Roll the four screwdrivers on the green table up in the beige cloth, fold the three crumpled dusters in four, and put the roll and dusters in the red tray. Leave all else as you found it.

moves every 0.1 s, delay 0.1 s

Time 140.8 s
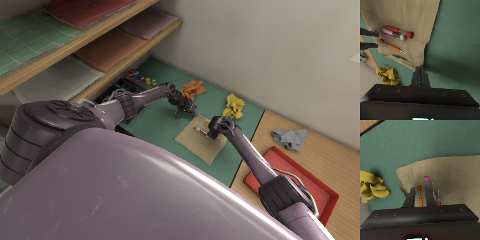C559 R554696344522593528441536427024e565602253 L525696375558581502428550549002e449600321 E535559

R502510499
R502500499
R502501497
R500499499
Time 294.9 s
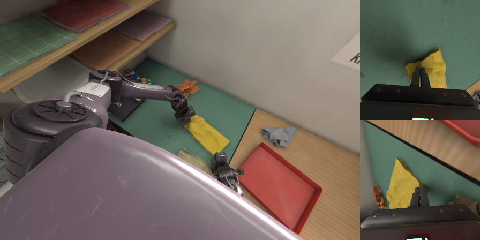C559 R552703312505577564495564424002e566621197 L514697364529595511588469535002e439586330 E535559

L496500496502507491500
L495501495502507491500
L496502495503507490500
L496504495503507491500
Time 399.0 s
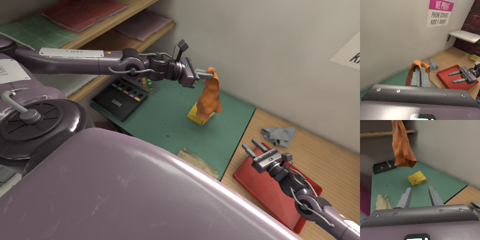C559 R577654313459532585590500543045e618578200 L530598359589537525527500404002e399550316 E535559

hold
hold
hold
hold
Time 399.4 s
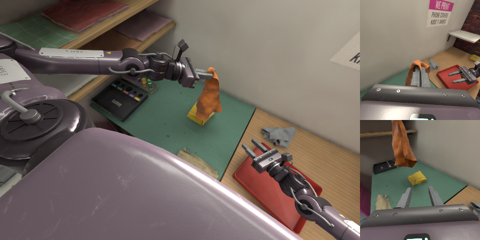C559 R577655313459532585590500543045e618578200 L530598359589537525527500404002e399550316 E535559

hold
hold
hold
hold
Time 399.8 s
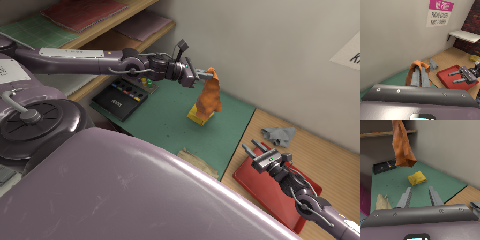C559 R577654313459532585590500543045e618578200 L530598359589537525527500404002e399550316 E535559

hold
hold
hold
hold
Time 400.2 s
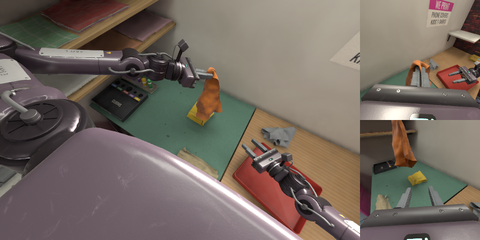C559 R577654313459532585590500543045e618578200 L530598359589537525527500404002e399550316 E535559

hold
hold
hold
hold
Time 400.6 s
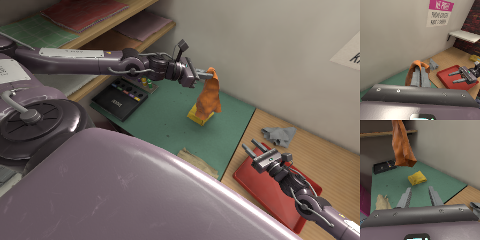C559 R577655313459532585590500543045e618578200 L530598359589537525527500404002e399550316 E535559

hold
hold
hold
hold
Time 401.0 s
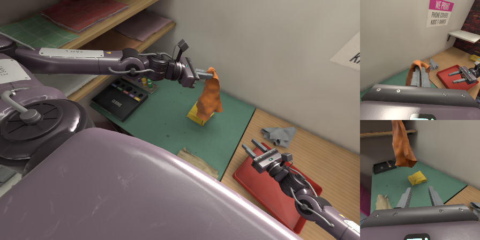C559 R577655313459532585590500543045e618578200 L530598359589537525527500404002e399550316 E535559

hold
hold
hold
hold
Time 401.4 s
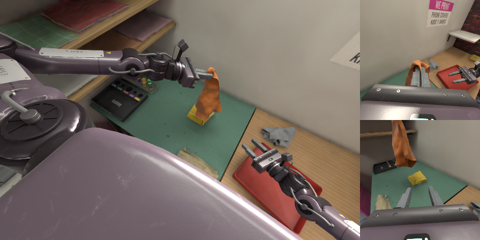C559 R577655313459532585590500543045e618578200 L530598359589537525527500404002e399550316 E535559

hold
R502499494499501500494 L505499495
R505500488497502499500 L511500490
R508500483496503498500 L517500484501501500500
R511500480495504498500 L520500480500501501500e515501516
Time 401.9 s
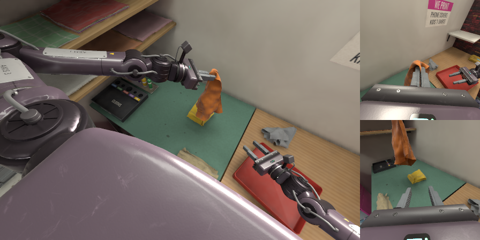C559 R579655310461535585591500541045e619577198 L533598356589537525527500404002e401550317 E535559

R511501478494505498494 L521501480e517500517
R510501478493505498500 L521503480
R510501479493505498500 L521504479500501500500
R510501480493505498500 L521504480500501501500
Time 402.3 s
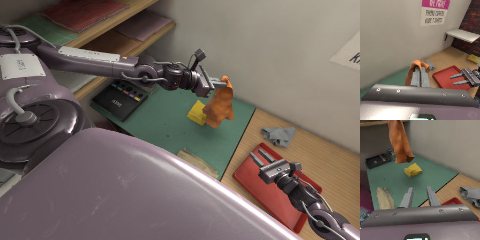C559 R583655301469544584594501535035e620571191 L543600348589538524526500403002e407551324 E535559

R509501480493505498500 L520506481500501501500
R508501480493505497500 L519507481
R508501480492505497500 L519508480500501500500
R508501481492506498500 L518509480500501501500
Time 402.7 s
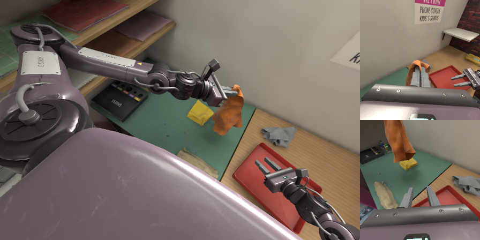C559 R588656292477554581596501527035e619566184 L552603340589539523525500403002e416553331 E535559

R508502482491506497500 L518510480500501501500
R507503482491506497500 L517512480500501501500e526505512
R506502484491505498500 L516514482500501502500e526505511
R504502486491504499500 L514517484500501502500
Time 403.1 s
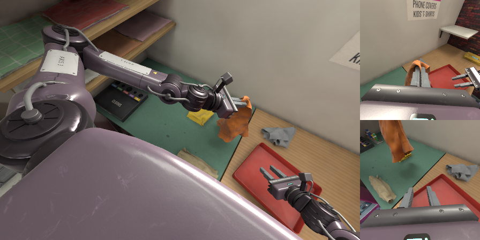C559 R591657285486564575598500519035e619562179 L560607332589541522524500403002e426557336 E535559

R504502488492504499500 L512520484499501502500
R503502489492504499500 L511522485499501502500
R502502490492503499500 L509523487500502502500
R502502492492503499500 L506525489
